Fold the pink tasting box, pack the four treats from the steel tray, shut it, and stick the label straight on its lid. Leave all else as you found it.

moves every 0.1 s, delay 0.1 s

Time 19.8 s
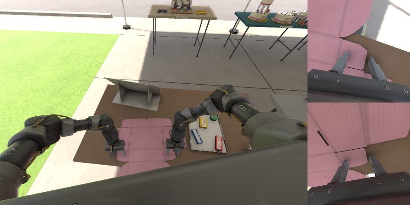C554 R534700292494594465600507502056e582593327 L444700290508594466400507497056e396597292 E490554

R500503500
R500503500
hold
hold
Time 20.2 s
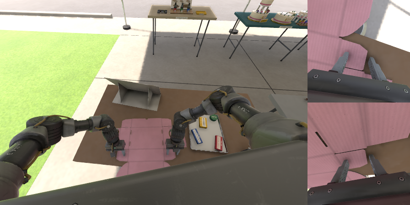C553 R534701293494594466600507502056e582594327 L444701290507594466400507497056e397598293 E490554

R495502500 L505503500
R491502500 L510502500
R490502500 L511502500
R490500500 L509501500
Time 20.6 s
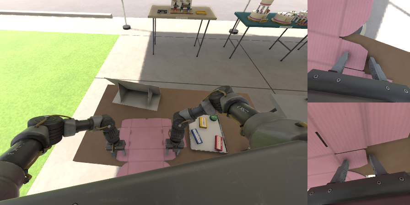C553 R533701293496594466600505502057e580594328 L445701291506594466400506497057e398598293 E490554

R492494500 L507495500
R494487499 L506487500
R491478500 L509478500
R488474499 L513474500
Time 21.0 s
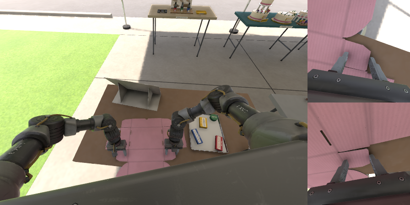C554 R532699292496594466600506502058e580593328 L446699290506594466400505498057e398597293 E490554

R484475500 L517476500
R483479500 L517479500
R492486500 L508486500
R505496500 L496496500
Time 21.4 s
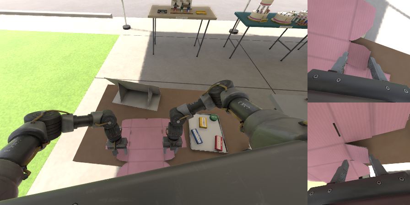C553 R528689292496594466600505502058e579588331 L450689290506594466400505497057e397594297 E490554

R517520500500500503500 L484520500500500496500
R520540500499500505500 L481540499500500495500
R511534499499500507500 L489534498500500493500
R498511500500500509500e515505493 L502512500500500491500
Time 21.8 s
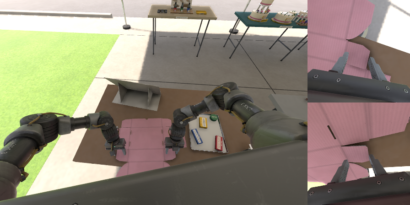C553 R532696292492593465600509502056e584592328 L446696290510593466401510498056e394596293 E490554

R491492501501500514500e522495497 L509492501501500487500
R489482500500500517500e532492494 L510482499501500483500
R487476499500500519500e535492492 L513476500501499480500
R482474499500500520493e529493492 L518474500500500480494
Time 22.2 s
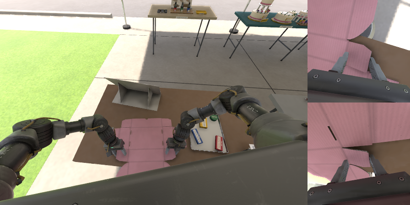C554 R531696292476590465596527502057e594592325 L448696290526590466404527498056e388596288 E490554

R475474499499500515500 L525475500500500485500
R469477500499500509483 L531477501500500492484e502496505
R464487500 L535487502
R464498499500500501495 L535498502500500499495
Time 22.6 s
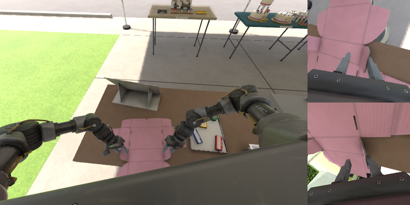C553 R521685292458583464589546502040e599589324 L457685290544583467411546498040e383594286 E490554

R467509499 L533510500
R471517499 L529517500
R477522499 L523522500
R484522499 L517522500
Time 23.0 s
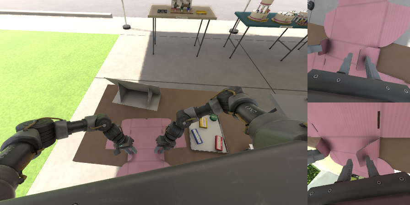C553 R507688292457583464589547502035e588594326 L471688291545583467412547498035e393599289 E490554

R490519499 L510519500
R495514500 L505514500
R498509500 L502509500
R500501500500501499511 L500500500500500501511
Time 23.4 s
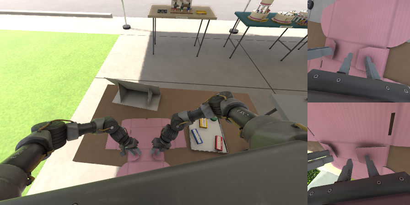C554 R502696291457583464589546502035e581599323 L475696291545583467412547498035e400603289 E490554

R502478503500500492500 L498478503500500508500
R506457509501500484517e482463527 L494457509500500516517
R511456527505501482500e479454531 L487457527503499519500
R519473543507502483500 L479473543506498517500
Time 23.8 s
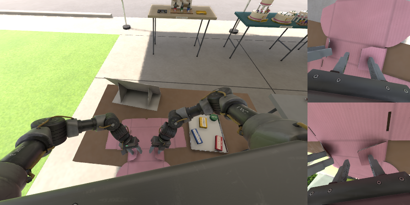C553 R504685294469589466594534502052e576589331 L474685293533589467406534498052e401595297 E490554

R522489556509502486500 L475489555508498514500
R524498563510502488504 L474498560510498512504
R526506563510501490500 L472506560509499510500
R528509561508501492500 L470509559508499508500
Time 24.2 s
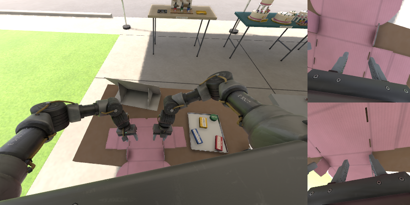C553 R512681314484596477598517502056e574580336 L465681313517596477402517497056e405588304 E490554

R530514557506501494500 L467513556506499506500
R531517553504501496500 L466517552504499504500
R529517545502500498500 L469518544
R527516539 L472518537501500502500e534501508
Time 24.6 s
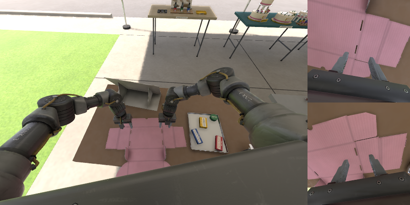C553 R523686337492599485600508502056e574577337 L453686335509598485400509497056e412585308 E490554

R522514531 L476515530
R513509518 L486508520
hold
hold
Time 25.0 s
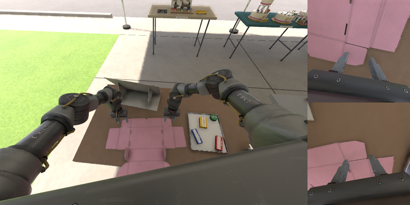C554 R532692350493599485600508502056e573579336 L443692348508599485400507497056e426586310 E490554

R499499499
hold
hold
R500507501 L500508500
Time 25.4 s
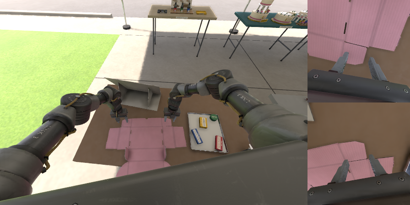C553 R532692350493599486600508502056e574579336 L443692348508599486400507497056e427586310 E490554

R499518501 L498520500
R498525501 L498525500e543526487
R499519501 L500517502e530518490
R500510501 L501509502
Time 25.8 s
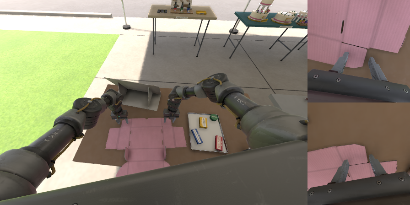C553 R532698351493599485600508502056e570584334 L442699348508599485400507497056e437592307 E490554

R500505499 L500505501
R499504499 L501505500
R494503499 L505503501
R491502499 L509503500
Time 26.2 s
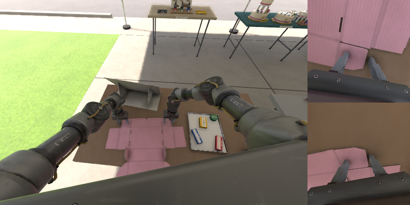C553 R532701351493599486600507502056e567587333 L443701349507599486400507497056e441596306 E490554

R489502499 L510503500e501499501
R492501500 L508501500e498497502
R494494500 L506495499e491491506
R493486500 L507487499e482485509
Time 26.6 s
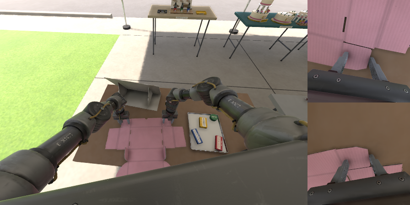C553 R530701351494599486600506502057e566587333 L444701349506599486400505497057e441595306 E490554

R490478500e505482508 L510478500e473479512
R487475499 L514474500
R483475499 L517474500
R483479499 L517479500
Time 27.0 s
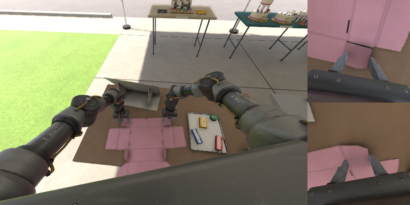C553 R528693351495599486600506502057e568579337 L446693349505599486400505497057e430585311 E490554

R493486499 L507487500
R506497500 L495497500
R516519501500500503500 L484519499500500497500
R519538500500500503500 L481538498500500496500e522529487
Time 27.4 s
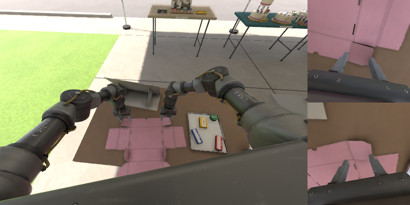C553 R526688351493599486600507502056e569577337 L448688349507599486400506497056e427583312 E490554

R511534499500500505500 L490534498500500494500e524528486
R499515500500500508500 L502514501501501492500
R492496500500500513500 L508496501501500488500
R489484500500500517500 L510485500501500483500
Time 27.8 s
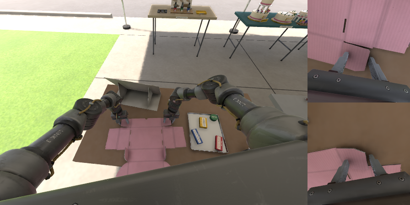C554 R530700351486598485599514502056e572585333 L444700348515598486401514497056e433592307 E490554

R487477500499500519500 L511477501501500481500
R483474500499500520494 L516474501501500480494
R476474499500500516500 L525474501500500484500
R471476499500500510484 L529475501500500490484
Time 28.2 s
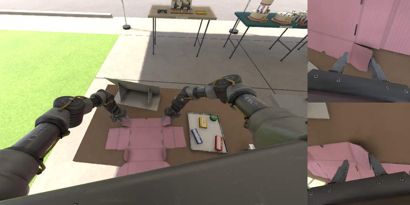C553 R526692351462591485592538502056e585583333 L449692349538591487408538497056e418588308 E490554

R465483499500500505500 L535483501500500495500
R464495499499500502495 L535495500500500498495
R466506498 L534506501
R469515499500500500500 L531515501
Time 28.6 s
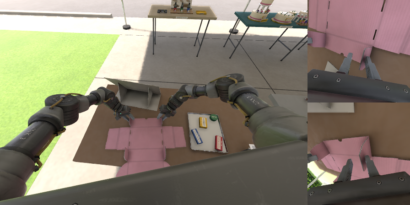C553 R511685350454587484588547502035e580583333 L464685349547587487412547498036e419586309 E490554

R476521499 L525521500
R482523499 L519524500
R489521499 L512522500
R494516500 L506516500
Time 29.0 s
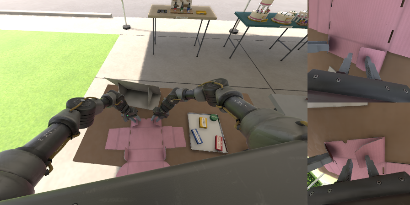C553 R502692350454587484588547502035e571589332 L472693349547587487412547497035e432591308 E490554

R498510500 L502509500
R499505500500500500511 L501505500500500500511
R503492500500500497500 L497494500500499503500
R508476500500500494515 L492478499499500506515
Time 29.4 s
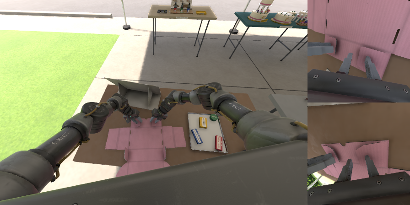C553 R500696350454587485588547502039e567591331 L474697350547588487412547498035e440595306 E490554

R519470502501500490500e516468516 L481468501500501510500
R528474502501500487488e513468514 L470472500500501512505
R537493506505502485500e508480508 L462491504504499515500
R541515514511504484460 L458514512511497516500
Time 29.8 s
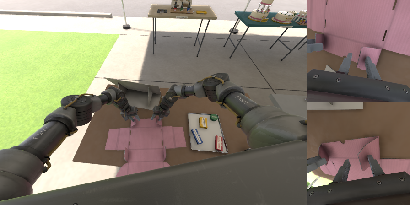C554 R507687350465593486594535502049e572581335 L467687349535593487407535498044e426586309 E490554

R532521515512503488462 L468521513512497513500
R515512509507501494500 L485512508
R504503503 L496503503502499502500
hold
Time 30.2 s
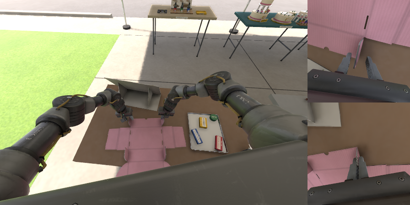C553 R519692355481598499598519502003e573581335 L455693354520598500402520498040e420587308 E490554

L500500500
hold
hold
hold
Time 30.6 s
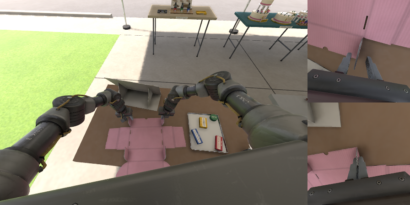C553 R519692355481598499598519502002e573581335 L455693354519598500402519497040e420587309 E490554

R500497495514500500500 L500497492497503501490
R500492490527500500500 L500493483494506502481
R501490485535500501500 L500491478493507503500
R500491483534500502500 L500491478493507503489
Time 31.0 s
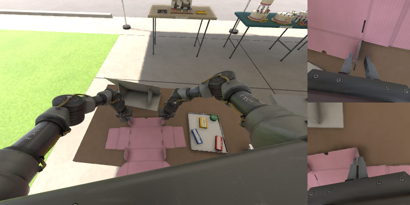C553 R520690353481596522598518507002e581581334 L455691349517598494402517501021e420585309 E490554

R500494484531500502500e518526484 L499492482493506502500
R499497486526500501500e506526486 L498493485494505502500
R501498488523500500500 L499495487495505502488
R501500492514500500500 L500497492496503501500
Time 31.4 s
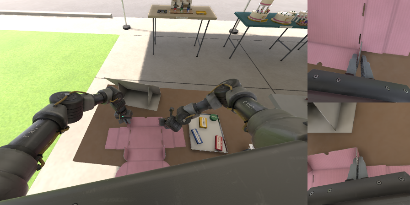C553 R519686347479579558598516514002e583589330 L454687342513598485401514508006e419583311 E490554

R501501496
hold
R500501500503500499528
hold
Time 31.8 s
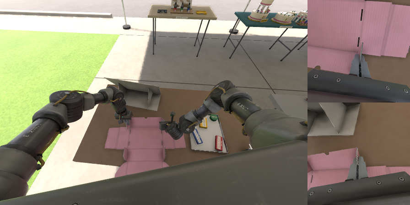C553 R520686346479574563598516515002e582589330 L454687341512598483401514510002e420583311 E490554

hold
hold
hold
hold
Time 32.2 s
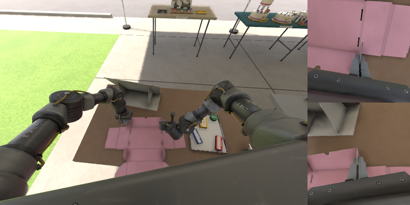C553 R520686346479574564598515514002e582589330 L454687341512598483401514510002e420583311 E490554

L500500500
hold
R500500497499500500515 L500501499503500500500
R500503480492501499500 L500503494511500500500
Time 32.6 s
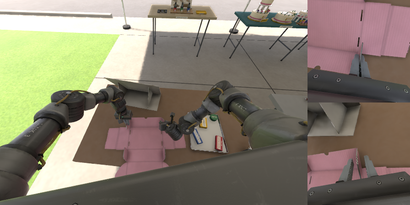C554 R519686345479573565598514515030e580589330 L454687340512597481401514510002e421583311 E490554

R500505461485503498500 L500503490520500500500e447511480
R499505450481504498513 L500502487526500500500e442518470
R499504445480504498500 L500504486528500500500e451521467
R500505443480503498500 L501505486530500500500
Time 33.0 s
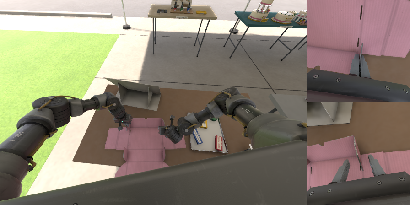C553 R519688330483586549599515508058e591601320 L454688337511599509401510513002e400588301 E490554

R502505448486502497500 L501506487529500500500
R502505454493501497500 L501507488526500500500
R500505455497501497500e490526477 L500507490523500500500e482524468
R500505449499501497497 L499505492516500500500e488519475
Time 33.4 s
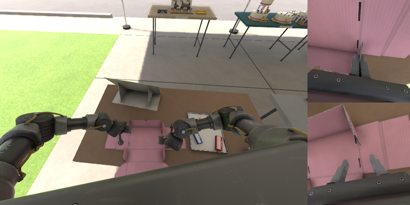C553 R520689311487593535599513503058e591610311 L455690333511591541401505516002e391594292 E490554

R498505443500500497476 L498502495507500500540
R495503457500499501500 L499500499502500501540
R499502482500500504500 L500500500501500501540
R502502499499500506500 L500501501500500500540
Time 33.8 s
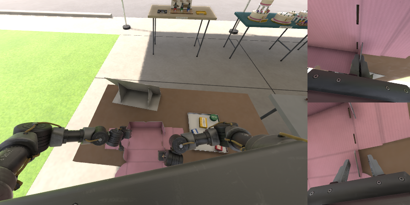C553 R519691291489593534599511503042e588621300 L455691331511584553401502516005e388599287 E490554

R505503502499500507466 L500502502500500500535
R506501505
R506500505
hold
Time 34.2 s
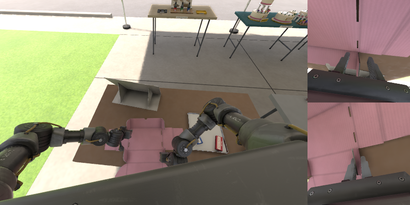C554 R520692290481592534598519503006e576605320 L455691330510584553401502516054e389599285 E490554

hold
hold
hold
hold
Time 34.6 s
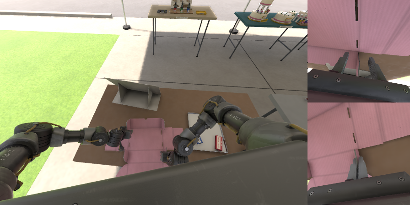C553 R521692291481592534598519503002e576604321 L454691331510584554401501516054e388599286 E490554

hold
R500498504486500500500e515491505 L500492473493491496500
R500495510472500500500e523477514 L501485447486482492496
R501494515462500498500e521467520 L501486431484479493500
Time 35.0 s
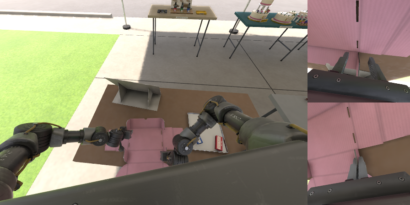C553 R520691292481595523598520501002e581600323 L455689324509587549401506508054e385601281 E490554

R501496518460500497500e511468519 L502493427484482496500
R501499519458501497500e500476515 L502498445488489499500
R501501520459501498500e485488511 L500500475494495500460
R500502516470501499500 L500501496498499501460
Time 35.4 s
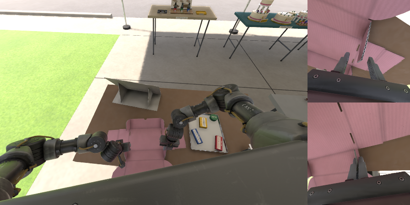C553 R521689298483595475599516493002e584591329 L456686300506594535402511486050e385607274 E490554

R499502509487501499500 L500502501499500501464
hold
hold
hold
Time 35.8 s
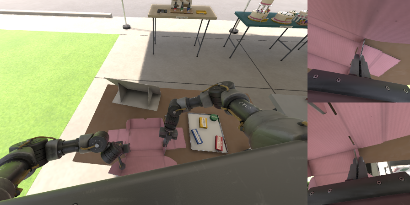C554 R520689302484585450599512489002e579590330 L455686299505594533402510485003e386608273 E490554

hold
L500500500
hold
hold
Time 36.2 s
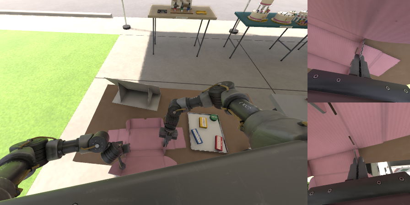C553 R520689302483585451599513489002e579590330 L455686299504594533402510485002e386608274 E490554

R500500500500500500500
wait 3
R500500500500500500528
hold
hold
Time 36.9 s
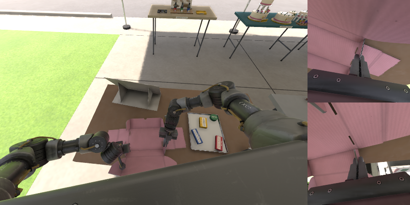C553 R520689302483585451599513489003e579590330 L455686299504594534402510485002e386608274 E490554

hold
hold
hold
R500499501501499499526 L500501501497500499500
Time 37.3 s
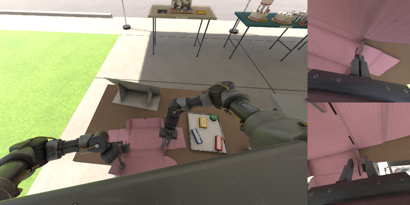C553 R520689302483585451599513489030e579590330 L455686299504594534402510485002e386608274 E490554

R501491510504494494500 L501503507487500499500e511491523
R501481520509489489500 L500505512476500499500e521483539
R500486538512488489510 L498507516467500499500e527479545
R499506556513493494500 L497510517463500499500e534476547
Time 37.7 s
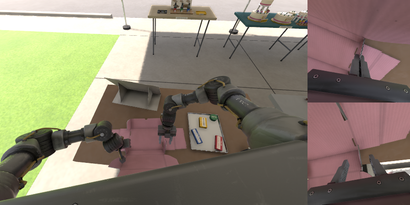C553 R520684307496590457600504500063e573585334 L455687302506599513402508484002e390605282 E490554

R499520563512498498510 L498512516465500500500e542476546
R500521556511500500500 L499512513471500500500e546480539
R500518548510500500500 L500511510476500500500e552487531
R499514539508500500500 L500509509482500500500e551492521
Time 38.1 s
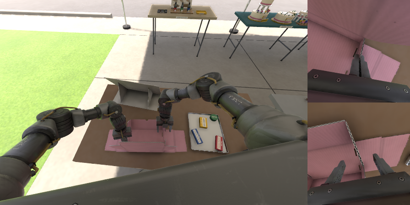C554 R520691330501596472600500503076e563582335 L455691307508593465402501481002e406595299 E490554

R498508523505500500500 L499505506491500500500e533496511
R498504508
L498505500
hold
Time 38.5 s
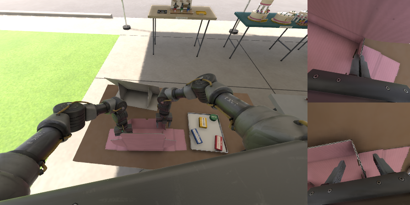C553 R520694339501597477600500504076e559584335 L455692310508589455402499481002e419593306 E490554

hold
hold
hold
R499501502
R499501503
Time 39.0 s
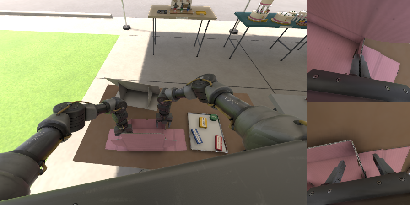C553 R520694339501597478600500503076e559584335 L455691310508589455402499481002e419593306 E490554

hold
hold
R503510497496502500492
R506518493493505500486
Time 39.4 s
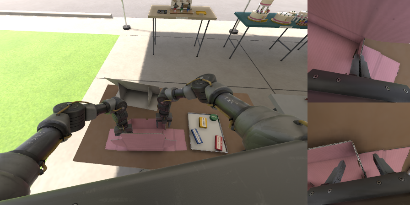C553 R520694339501597478600500503076e559584335 L455691310508589455402499481002e419593306 E490554

R505518491493504500500
R501509491496502500493
R499503482497500500500
R499501472496500500500
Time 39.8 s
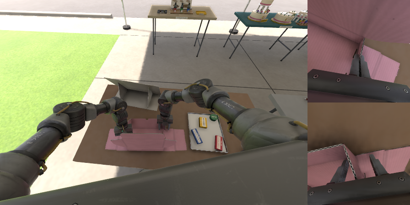C553 R521699335499595470600500499058e558589332 L455692310508589455402499481002e419593306 E490554

R499501466495500500500
R499502465494500500500
R499504464492500499500
R499505466492500499476
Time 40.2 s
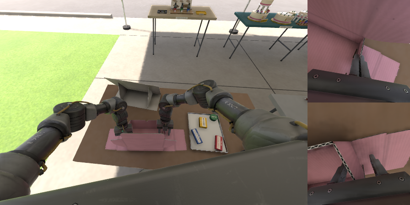C553 R521699322499593464600500499058e562591331 L455691310508589455402499481002e419593306 E490554

R497505477494500500500
R495504489497500500460
R493503497499500500460
R494503498499499500472
